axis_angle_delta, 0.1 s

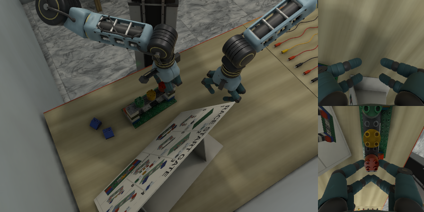R 336 72 120, -11 9 -99, -78 -63 3, 25, tips 19 -19 130, 19 22 131, -19 5 125, -19 -5 125. L 349 260 81, 0 0 -100, 53 85 0, 33, tips 19 25 109, 19 -24 109, -19 -25 109, -19 24 109. Base. Camera 795 61 792, -48 -2 -88, -4 100 0

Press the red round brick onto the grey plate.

right position: 0.0 0.0 -0.2; rotation: 0.42 -0.90 -0.14 0.4; gripper: 1.0; thumb: 0.0 2.6 -1.2; index: 0.0 -4.1 -2.4; middle: 0.0 -2.1 -1.4; ring: 0.0 2.1 -1.4
left position: 0.0 0.0 0.0; gripper: 3.3; thumb: 0.0 0.0 0.0; index: 0.0 0.0 0.0; middle: 0.0 -0.1 0.0; ring: 0.0 0.1 0.0
base: 0.0 0.0 0.0
